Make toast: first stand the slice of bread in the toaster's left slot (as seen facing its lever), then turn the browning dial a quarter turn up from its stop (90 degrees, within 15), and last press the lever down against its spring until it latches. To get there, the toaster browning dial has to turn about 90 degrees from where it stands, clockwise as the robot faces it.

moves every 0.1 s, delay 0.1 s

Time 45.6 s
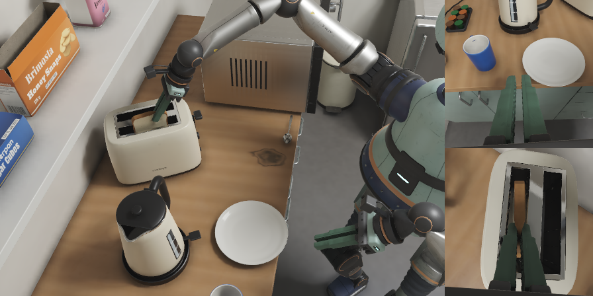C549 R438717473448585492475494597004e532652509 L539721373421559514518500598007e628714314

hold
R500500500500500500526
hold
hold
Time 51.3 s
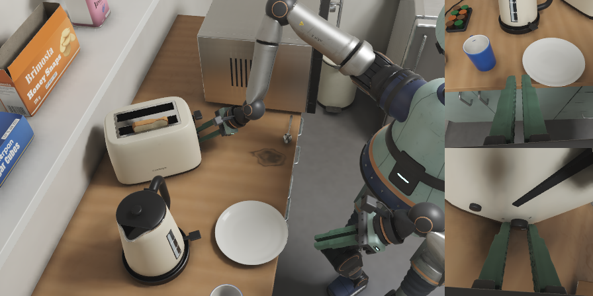C549 R464762495427566517475451584023e530661514 L539721373421559514518500598007e628714314

R501501503485505491500e511491508
R501502503486504491500
R502502504488504492500
R502502504488504492500
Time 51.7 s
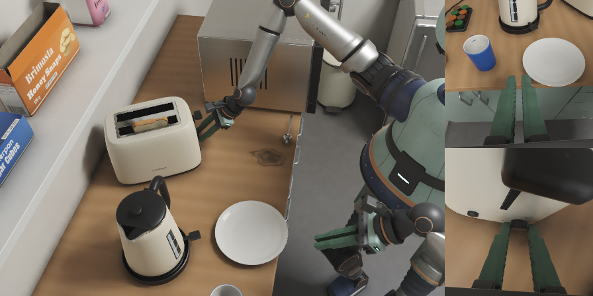C549 R464762494437578503474476593023e535658519 L539721373421559514518500598007e628714314

R502502504490503493500
R501502504495502496500
hold
hold
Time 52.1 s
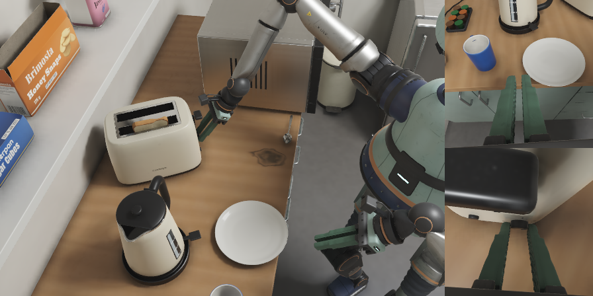C549 R465762494443582493474490596023e536655518 L539721373421559514518500598007e628714314

R501502503501501499515
R502502502502501500500e498498495
R502501501506500503500
R501500501511499506500
